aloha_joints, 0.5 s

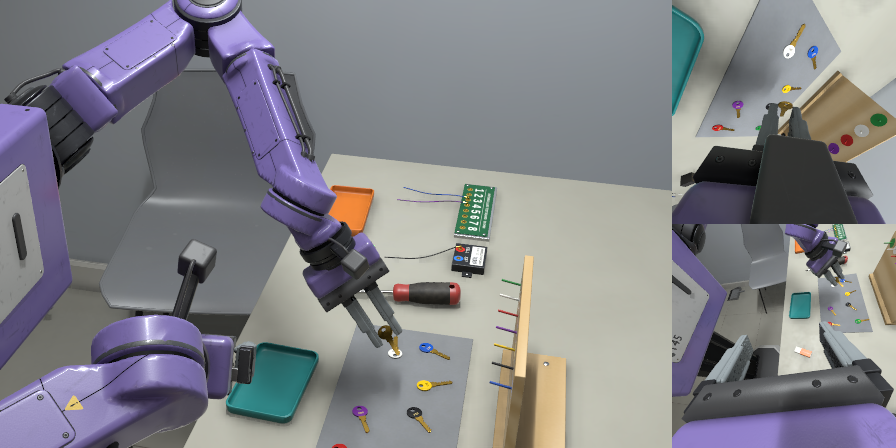R joints 111 67 81 122 129 70 -74, 380 -78 277, -18 81 -56, 98 18 -6, 94. L joints 130 59 36 127 45 59 -2, 514 244 90, 54 -1 -84, 75 46 48, 19. Torso joints 704. Camera 654 -720 827, -18 84 -51, 98 21 1
[2.270, 1.028, 0.632, 2.211, 0.779, 1.023, -0.034, 0.20, 1.933, 1.168, 1.408, 2.129, 2.244, 1.214, -1.298, 1.00, 0.704]

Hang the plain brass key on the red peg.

[2.385, 0.763, 0.505, 2.073, 0.836, 0.883, -0.756, 0.00, 1.933, 1.168, 1.408, 2.129, 2.244, 1.214, -1.299, 1.00, 0.704]
